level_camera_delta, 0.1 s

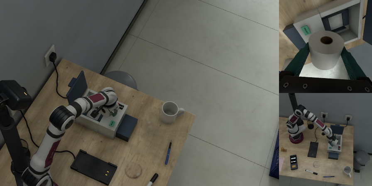R 23 1739 974, 2 95 32, -67 -22 70, 73. Camera 2789, 8 85 52, 100 -9 0

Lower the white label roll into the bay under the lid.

R465506524498477484490
